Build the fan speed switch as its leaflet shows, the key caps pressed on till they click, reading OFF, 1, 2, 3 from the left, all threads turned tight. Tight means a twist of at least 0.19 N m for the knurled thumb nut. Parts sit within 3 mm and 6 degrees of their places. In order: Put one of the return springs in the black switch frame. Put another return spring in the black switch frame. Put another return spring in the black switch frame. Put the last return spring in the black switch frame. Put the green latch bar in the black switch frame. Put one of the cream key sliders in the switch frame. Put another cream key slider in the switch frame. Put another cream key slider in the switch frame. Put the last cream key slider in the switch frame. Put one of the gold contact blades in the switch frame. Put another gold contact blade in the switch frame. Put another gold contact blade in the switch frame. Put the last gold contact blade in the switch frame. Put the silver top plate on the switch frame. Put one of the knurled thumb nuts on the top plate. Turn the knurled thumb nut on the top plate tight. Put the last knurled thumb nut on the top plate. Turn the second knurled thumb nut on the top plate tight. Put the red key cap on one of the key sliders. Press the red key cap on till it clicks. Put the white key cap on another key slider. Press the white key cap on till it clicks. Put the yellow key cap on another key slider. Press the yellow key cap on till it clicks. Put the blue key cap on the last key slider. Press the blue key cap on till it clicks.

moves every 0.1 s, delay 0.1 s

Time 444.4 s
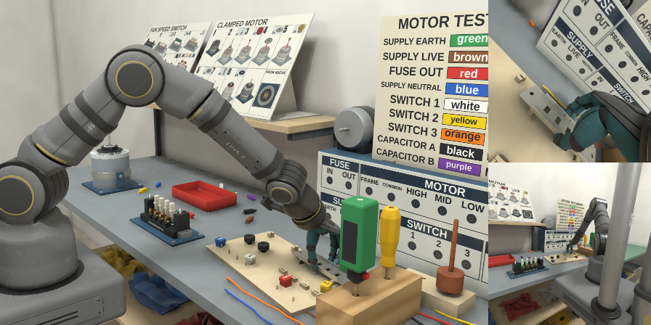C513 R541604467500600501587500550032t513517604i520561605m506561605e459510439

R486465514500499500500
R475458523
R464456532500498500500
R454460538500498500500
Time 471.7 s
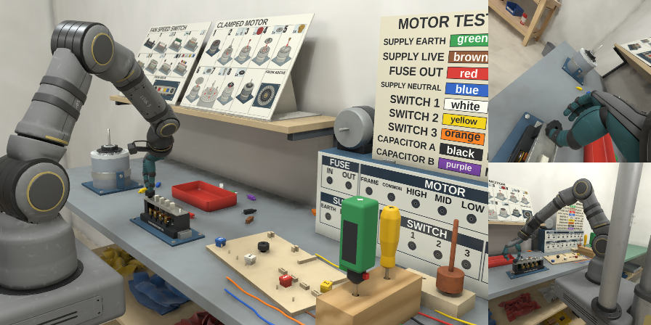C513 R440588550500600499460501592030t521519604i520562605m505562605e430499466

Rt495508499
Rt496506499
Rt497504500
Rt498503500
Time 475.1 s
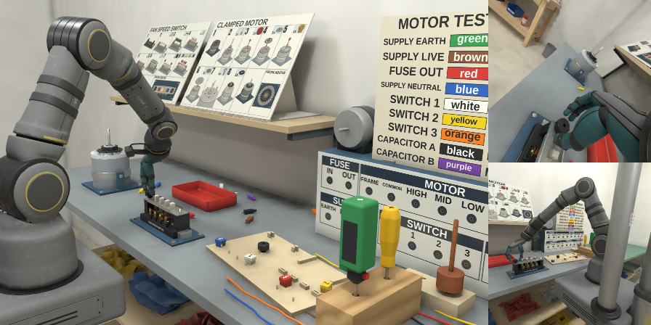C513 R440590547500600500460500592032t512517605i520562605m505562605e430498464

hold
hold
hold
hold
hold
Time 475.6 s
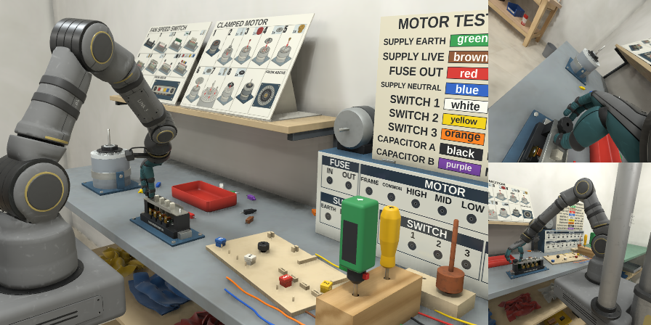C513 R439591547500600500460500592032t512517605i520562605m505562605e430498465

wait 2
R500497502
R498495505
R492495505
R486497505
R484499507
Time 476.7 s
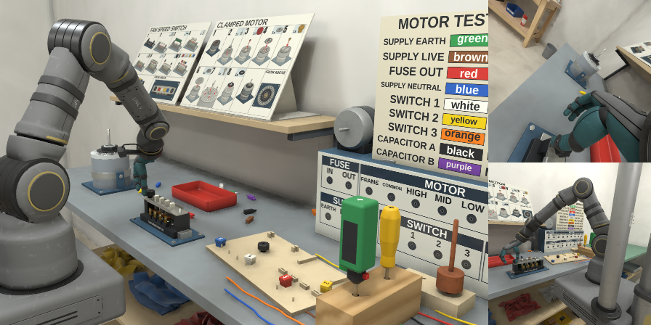C513 R434590551500600499460500592036t515513605i520562605m505562605e429499466

R515499514t496507499
R520500506t493505499
R522500497t492501500
R518501489t493497500
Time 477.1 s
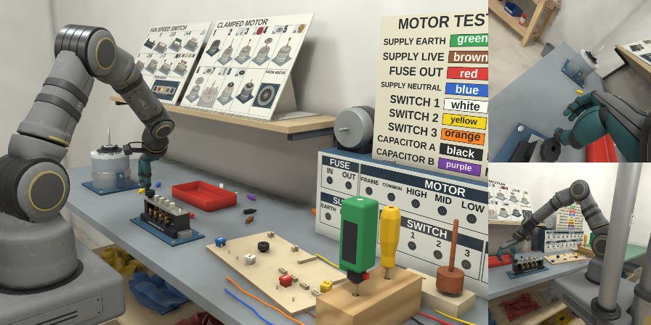C513 R437590556500600500460500592025t515524603i520562605m505562605e430501470

R513501483t495493501
R503501480t497490501
R495501480t500488502
R487500485t503489502
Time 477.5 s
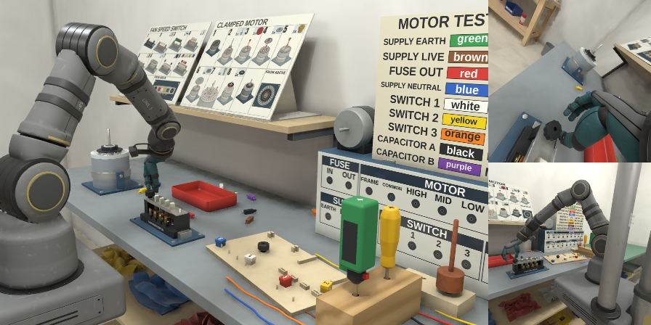C513 R441590551500600500460500592027t506523603i520562605m505562605e431500468

R482500492t506492502
R482500502t508497501
R485500510t506501500
R492500515t504503500
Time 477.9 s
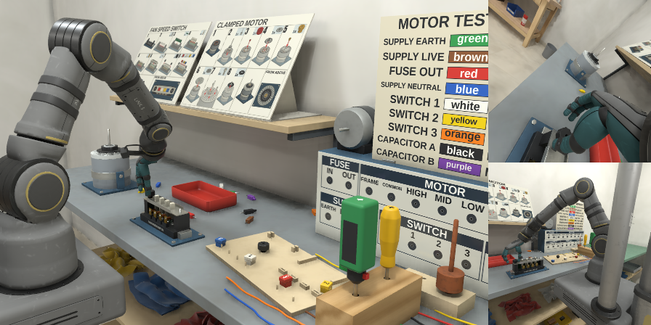C513 R435590549500600500460500592039t512510605i520562605m505562605e430498465

R499500518t502505500
R508500516t500507500
R515500513t497509499
R520500506t494509499
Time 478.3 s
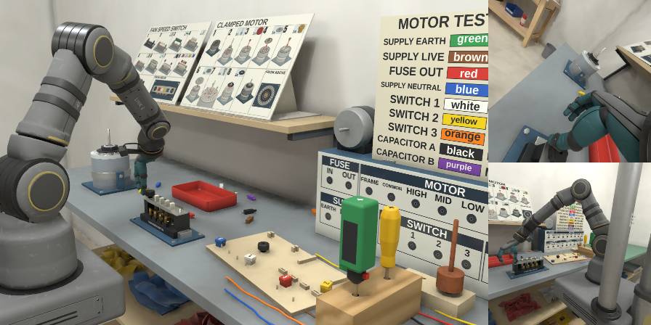C513 R434590554499600499460500592037t521512605i520562605m505562605e430500468

R523500499t492505499
R520500489t490499500
R514501482t489494501
R504501479t491489502
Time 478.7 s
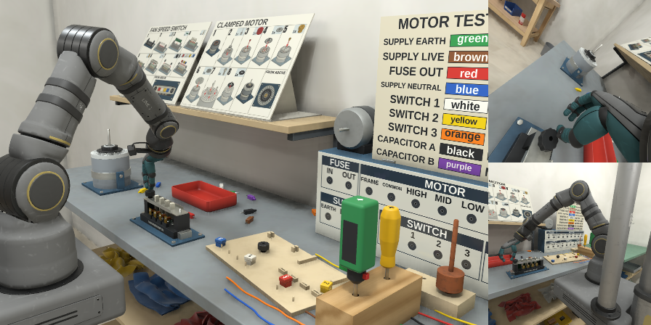C513 R440590554500600500460500592020t514529602i520562605m505562605e432501469

R496502479t495486503
R494502482t500486502
R497504486t504489502
R500503491t506494501
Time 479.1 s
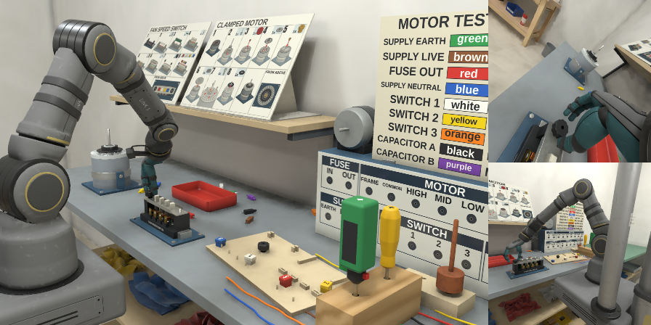C513 R439591548500600500460500592034t506515604i520562605m505562605e431499466

Rt505501500
Rt504505500
hold
hold
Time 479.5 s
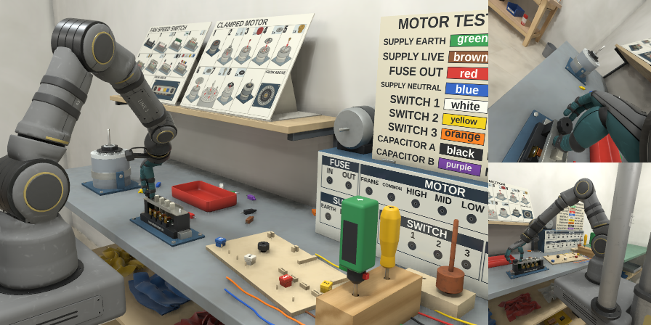C513 R439591547500600500460500592034t512515605i520562605m505562605e431498465

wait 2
Rt500506500i500495500m500495500
hold
Rt500506500i500495500m500495500
Rt500501500i500495500m500495500
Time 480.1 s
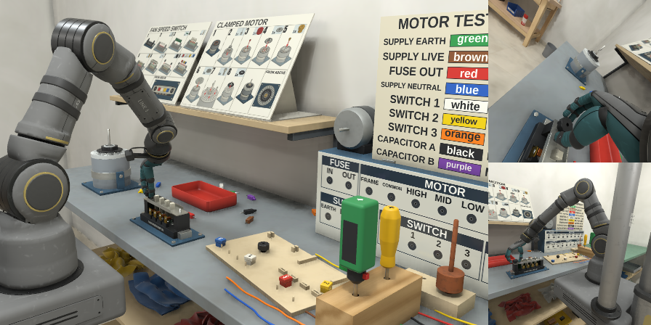C513 R439591547500600500460500592025t513520605i520558605m505558605e431498465

Ri500495500m500495500
Ri500497500m501500500
Rt501517495i499494498m500494497
Rt503532487i498488495m499488494
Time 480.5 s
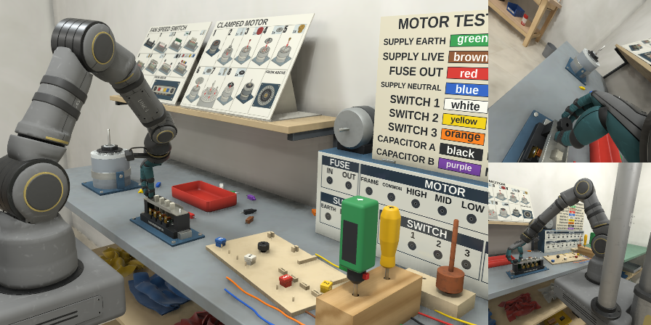C513 R439591547500600500460500592022t513520605i520554606m506555606e431498465

Rt504533486i498486495m499486494
R501499500t503530487i498487495
R501499500500506500500t503532485i498485494m500485493
R501499500500518500500t503535482i498484493m499483491
R501499500500530500500t504536481i497483493m499482491
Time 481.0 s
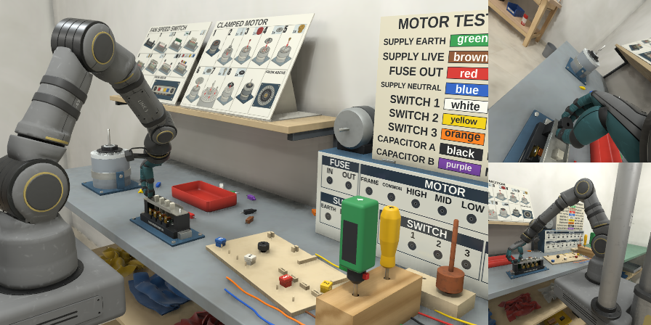C513 R439591547500600500461500592017t514524604i520553605m505555605e431498464

R501499500500538500500t503533484i497485494m499484492
R502499500500542500500t502529487i497488496m500485494
R502499500501542499500t501526489i498489496m500487494
R502499500501538499500
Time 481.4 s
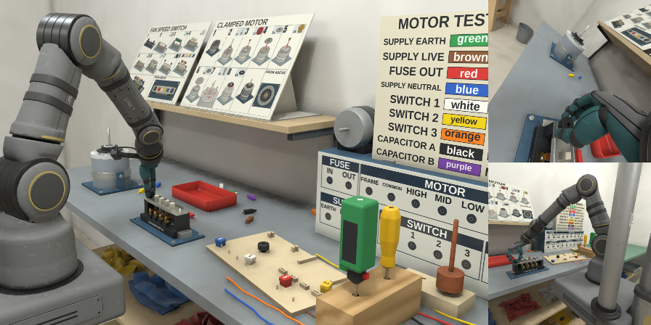C513 R439592547499600499496501600016t514525604i520553605m504555605e425496463

R501499500501534500500t502530486i498485494m500484493
R502498500501525500500t503534483i498483493m500482491
R502498500501515500500t503535482i497482493m499481491
Rt503534483i497484494
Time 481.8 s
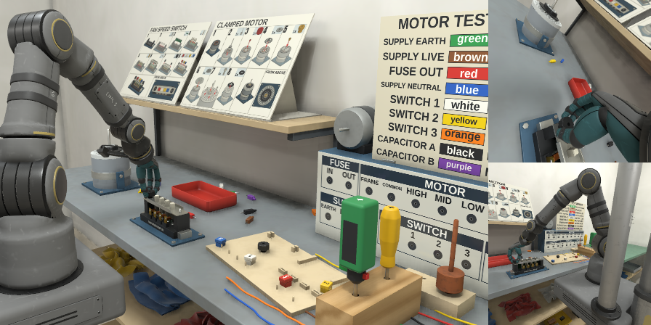C513 R439592547500600499534501594016t513525604i521553605m506555605e412495464

Rt502527488i497488496m500485493
Rt503530486i497487495m504484493
Rt503534483i496485494m503482491
Rt502535482i496484493
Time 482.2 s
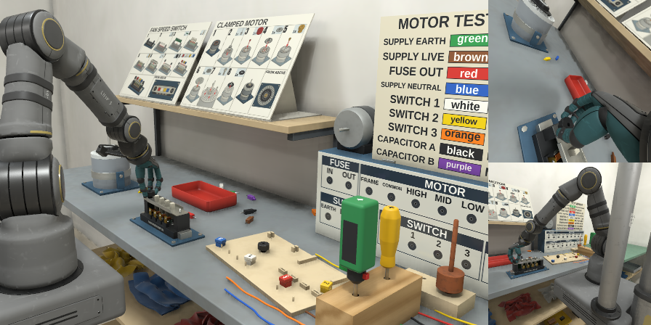C513 R439591547500600500539500592016t514525604i521552605m504555605e409495465

Ri497483493
hold
hold
R502500499500511500500e485503504
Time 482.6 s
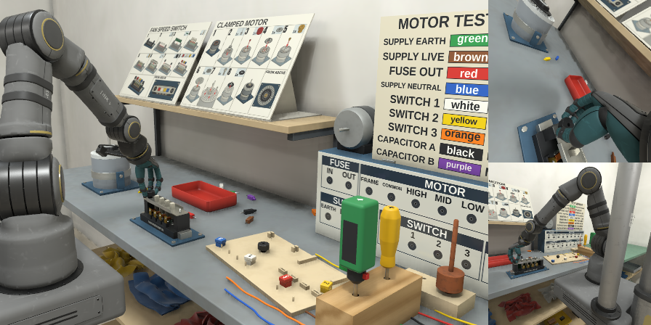C513 R439591547500600500539500592015t514525604i520552605m503554605e409495465

R503500499500522500500
R503500499500532500500
R503499499500536500500
R502498499500529499500t500534482m502481490
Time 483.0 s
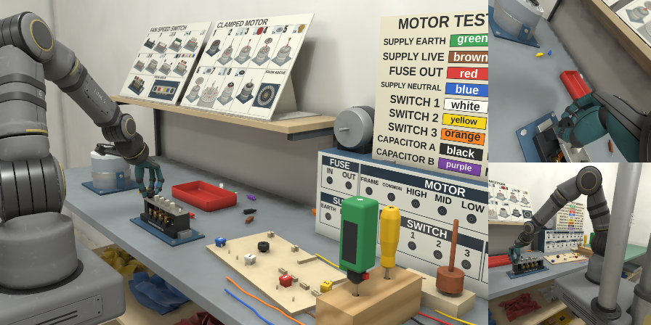C513 R439592547499600500555500584015t514526604i520552605m503555605e401497467

R502498498500519499500
hold
Rm496481491
R502499498
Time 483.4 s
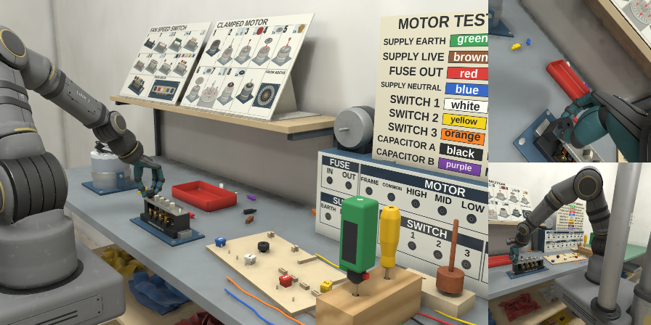C513 R439591547500600501574500567016t512525604i521552605m509556605e389503469

hold
Rt505534482m495480490
hold
hold
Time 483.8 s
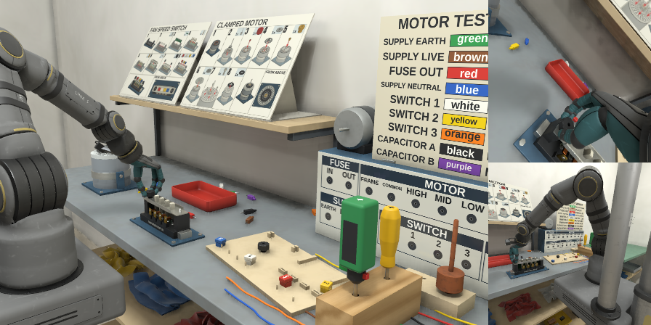C513 R439591547500600501575499566016t510525604i521551605m508557605e388503470

Rt507534482i497485493m498479489
hold
R503499498500504500500
R503499498500509500500
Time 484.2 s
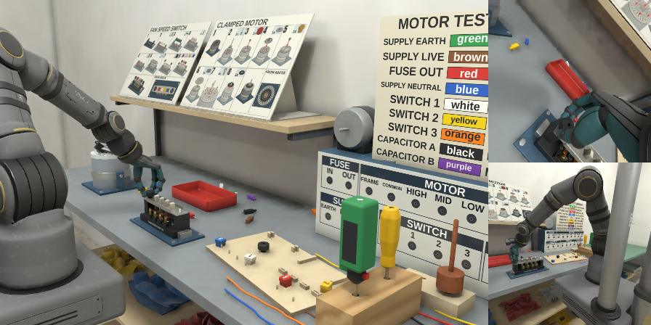C513 R439591547500600501575499567016t511525604i521551604m507556605e388503470

R503499498500514500500
R502499498499516501500
R502499498499513501500
hold
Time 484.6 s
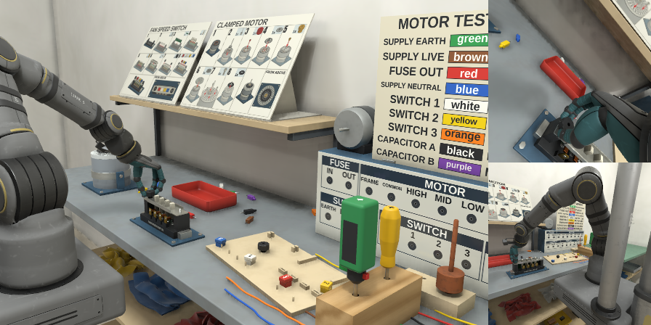C513 R439591547500600501582499557015t511525604i522551604m508556605e384506471

Rt508534482
hold
hold
R502499498500508500500
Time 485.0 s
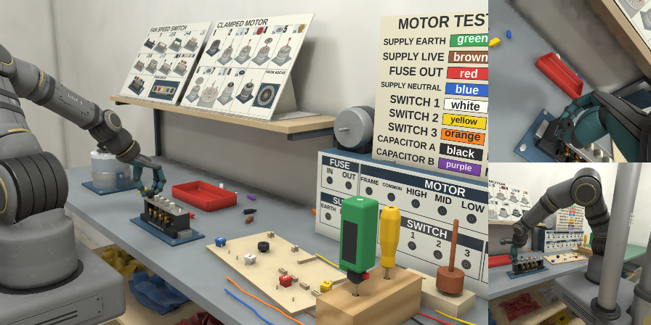C513 R439591547500600501585500552015t511525604i522551604m508556605e382508472

R502499498500517500500
R502499498500530500500t508535482m496478489
R502499498499540500500
R502499497499540500500
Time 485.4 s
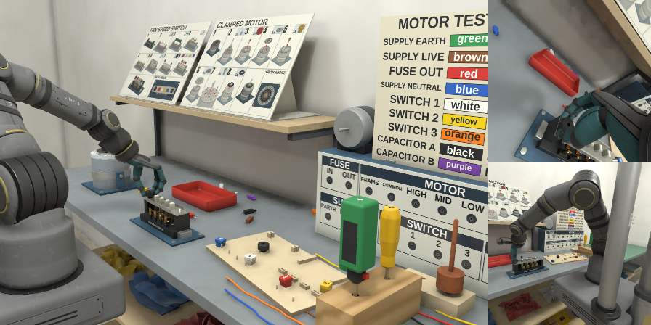C513 R439591547500600501592499539015t512525604i522551604m508556605e378512474

R502499497499534500500
R501499497500522500500
hold
Rt508535482
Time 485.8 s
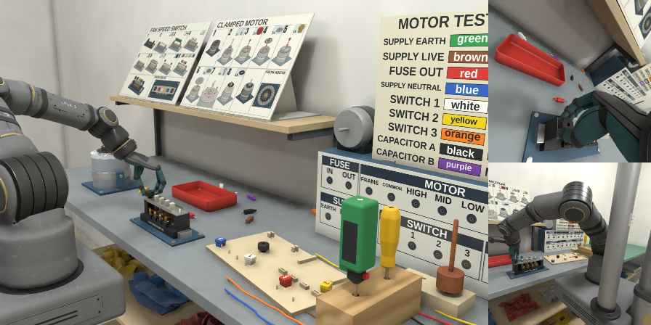C513 R439591548501600501600499503015t513525604i522551604m508556605e374521479

hold
hold
R501499496499501501500
hold
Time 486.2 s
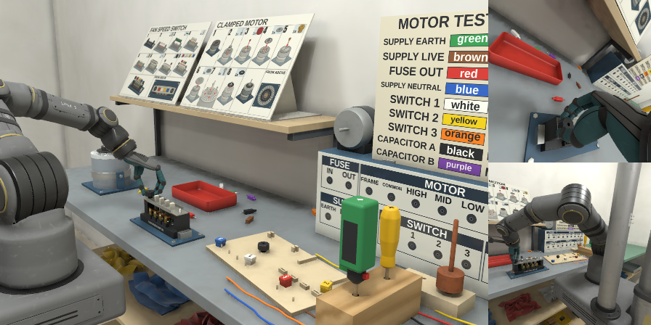C513 R439591548501600501600499499015t513526604i522551604m508557605e373522480

hold
R501499497499505501500t508534481m496477488
R501499497499510501500
R501500497499513501500
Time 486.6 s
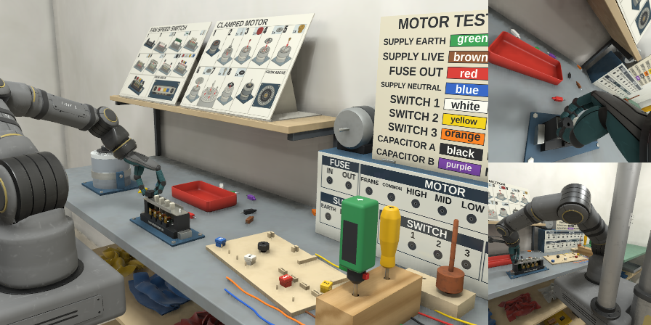C513 R439591548501600501600499498015t514526604i522551604m507556605e374522480

R501499496499514501500
R501499496499511500500
Rt505533483i496484493m499478488
Rt495527485i496485494m499480491
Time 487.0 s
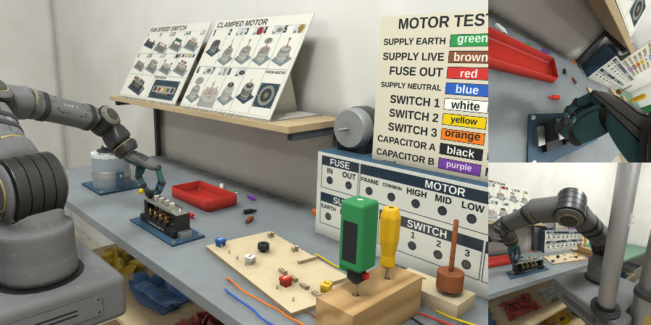C513 R440591548501600501599499486005t523535601i521549604m505555605e374525483

Rt493516491i496486494m499483492
Ri497485494m501483492
Rt494515491i498484493
Ri498482493m503486493
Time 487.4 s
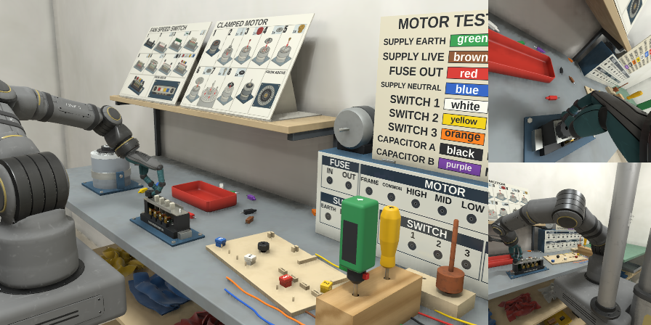C513 R441591547502600500598498483000t525548596i519549604m501547603e374525483

Rt492514491
Ri500480492m502486493
Rt496510493m499485492
R494502503t496511493
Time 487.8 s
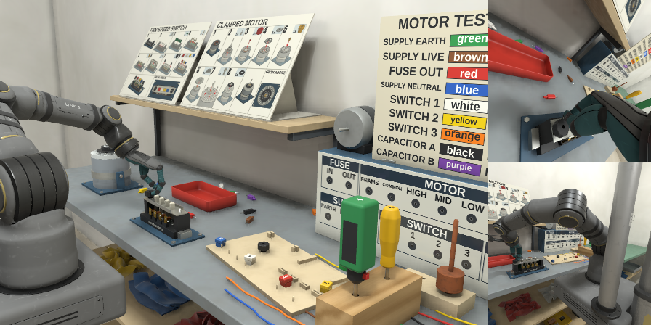C513 R441591546502600500598498482000t522551595i515549605m505546604e374525483

Ri500480491m498485491
R495502503500499502500i500479491m498484491
R499502500t494512492
R501502499t493511492m498485491
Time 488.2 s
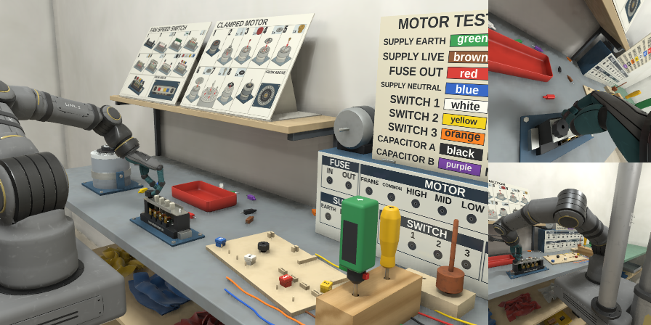C513 R441591546502600500598498482000t524551595i517549605m506545604e374525483

Rt493506496i499484494m498488494
Rt492500500i500489497m499493497
Rt492493502i502494499m498497498
Rt492488504i503499501m499502500
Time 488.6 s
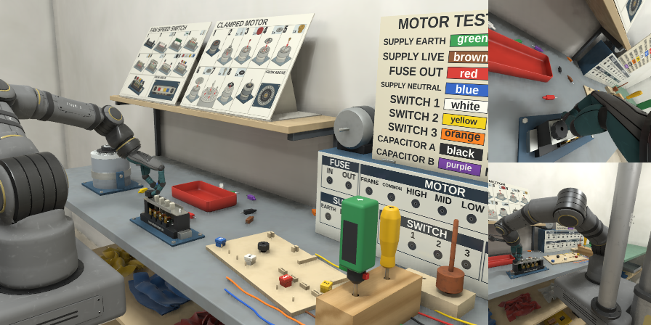C513 R442591546501600500598499482000t523548597i515546605m506543604e375525483

R501500499500500500500t491486505i502499501m499502501
Rt491487505i502499501m500502501
Rt491488504i501499500
hold
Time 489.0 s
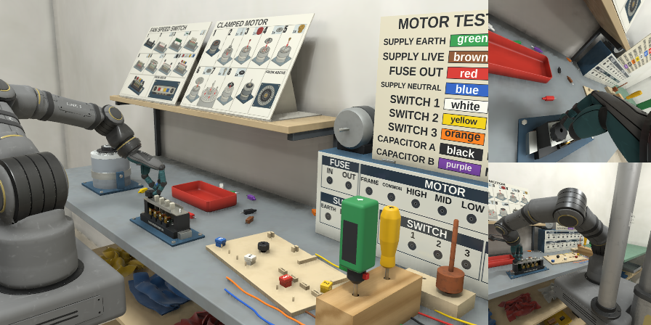C513 R443590546502600501598498482000t523543598i518549607m505545604e375524483

Rt492490503
R497499499t494501499i499493498m500495497
R497494499t496513492i497486494m499488493
R497490499t498520486i496482491m499485491
R499489499t498516489i500487494m498490494
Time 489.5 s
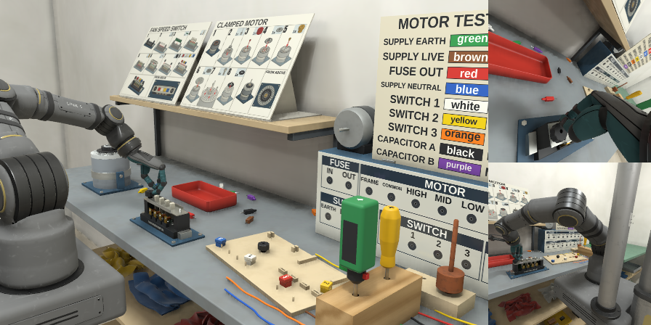C513 R443590546502600501598498482000t522542597i515546606m506542602e375524483

R498490501t495508494i498493497m498495497
Rt491500498i497500500m501506504
Rt492479505i504507502m501511508
Rt493483506i503504502m501507507
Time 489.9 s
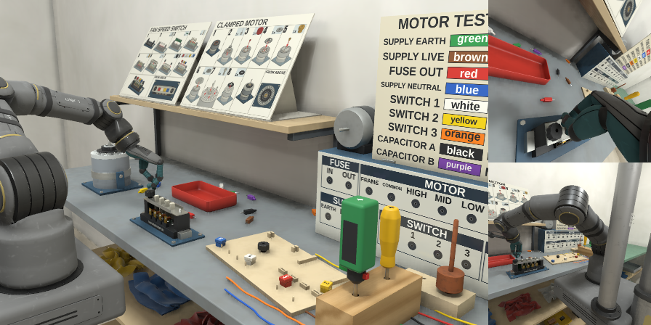C513 R442587546502600501598499483000t523545595i514543605m504534598e375523482

R501499499t493484505
Rt497492503i501499500m500500501
Rt498496502
Rt498499502i501497500
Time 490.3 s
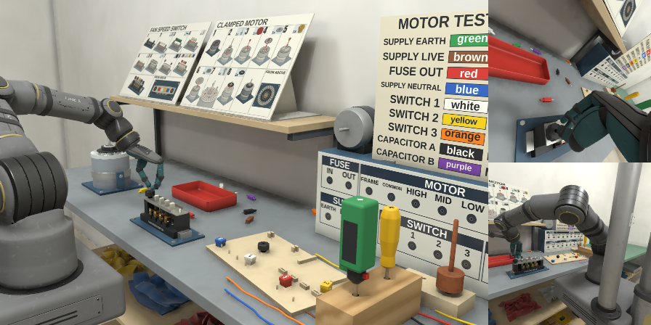C513 R442586546501600500598499483005t516527601i517547607m505542605e375523482

Rt499497502
Rt500510497i499491497m499494496
Rt502521493i497487495m499489494
Rt501515495i499495497m500496496
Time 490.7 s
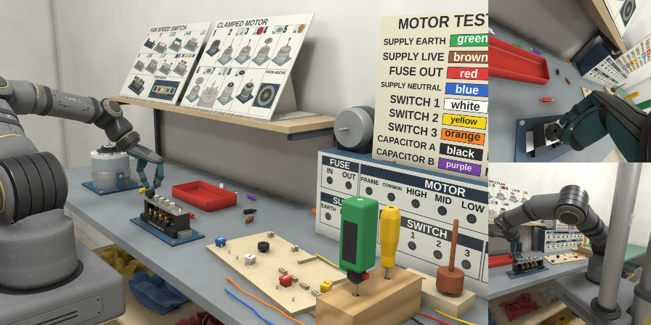C513 R442586546501600500598499483002t514526602i518541605m505540604e375523482

Rt500497501i502509502m501512502
Rt499486502i505521502m501520503
Rt499484502i502521502m501522503
Rt499488502i502516500m500515502
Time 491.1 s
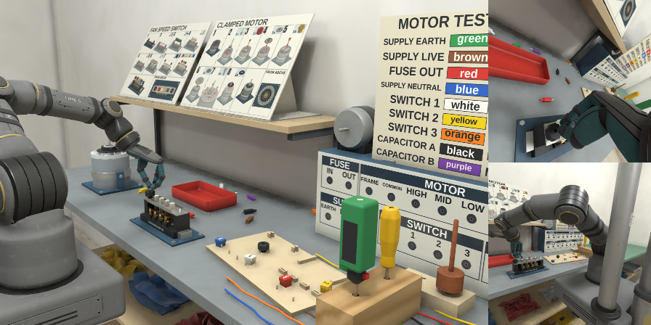C513 R442586546501600500598499483006t514528602i517546607m505546604e375523482

Ri501508499
Ri501503499m500503500
hold
hold
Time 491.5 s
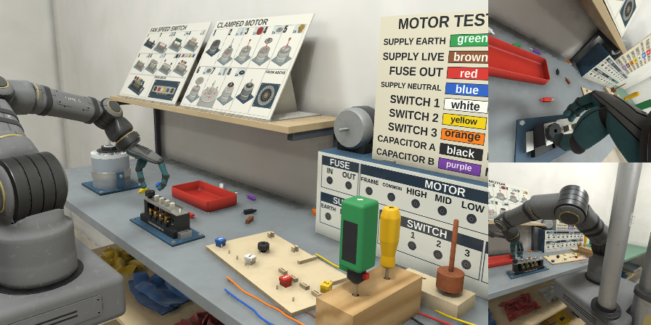C513 R442586546501600500598499483033t513516604i519562606m505561605e375523482

Rt500501501
R496500502500500501500
R490500504499500502500
R489500504i500499500
hold
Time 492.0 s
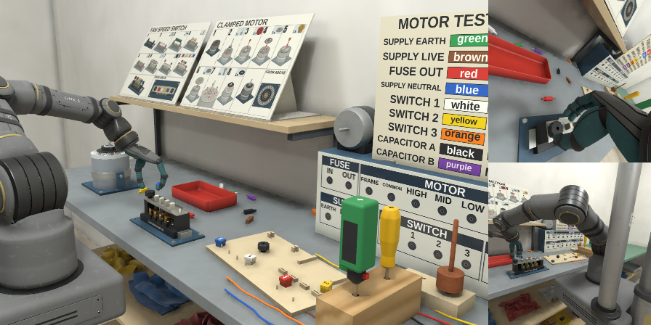C513 R440586546500600500598500483032t513517605i520562606m506561605e375523482

hold
hold
hold
R501504500
R502509500
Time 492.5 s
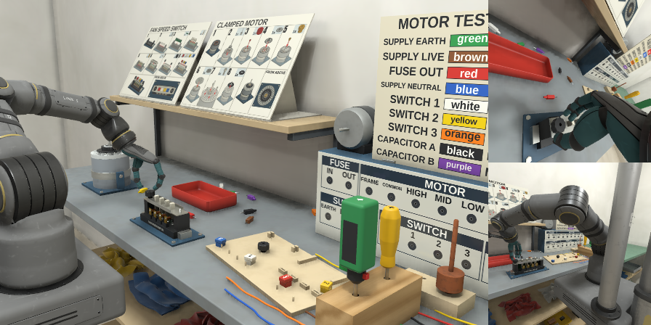C513 R439586547500600499598500482032t513517605i520561606m506561605e375523482

R503513500501500500500
R503514500
R503510500
hold
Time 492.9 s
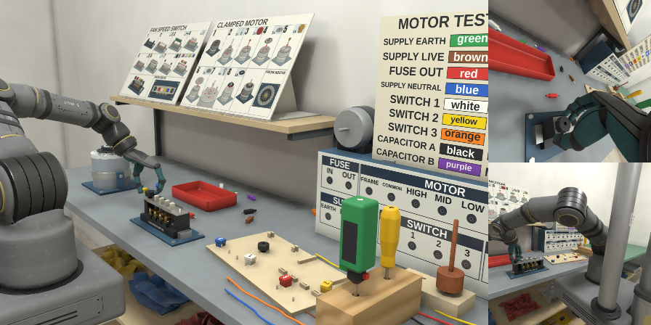C513 R439590547500600500598500483032t513517605i520561606m506561605e375524483

hold
hold
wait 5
Rt500506500i500494500m500495500
R502499499500501500500
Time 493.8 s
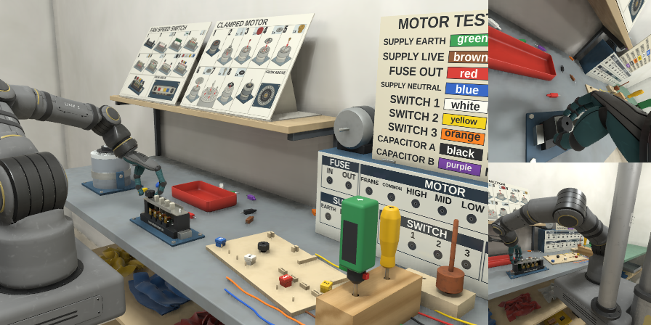C513 R439591547500600500598500483031t513517605i520561606m506561605e375525483

R502499499500507500500t500506499i500494499m500495500
R502499499500514500500t500505500i500496500m500495500
R501499500500519500500t499500500i500499500m500495500
R501499500500520500500t500506498i500496499m500497499
